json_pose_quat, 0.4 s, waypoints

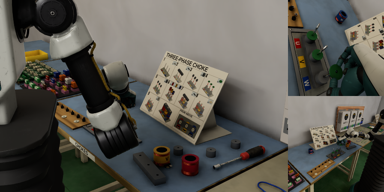R 404 -344 103, 0 0 -100, 96 -27 0, 16, tips 17 25 106, 18 67 108, 7 44 66, -10 41 59, -22 40 54. Base. Camera -873 -275 663, 93 -11 -35, -13 -99 -1
{"arm": {"position": [0.404, -0.344, 0.103], "rotation": [0.001, -0.796, -0.605, 0.000], "gripper": 0.016, "thumb": [0.017, 0.025, 0.106], "index": [0.018, 0.067, 0.108], "middle": [0.007, 0.044, 0.066], "ring": [-0.010, 0.041, 0.059], "little": [-0.022, 0.040, 0.054]}, "base": [0.000, 0.000, 0.000]}

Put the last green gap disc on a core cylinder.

{"arm": {"position": [0.404, -0.344, 0.098], "gripper": 0.012, "thumb": [0.017, 0.026, 0.106], "index": [0.017, 0.064, 0.106], "ring": [-0.010, 0.041, 0.060], "little": [-0.020, 0.040, 0.055]}}
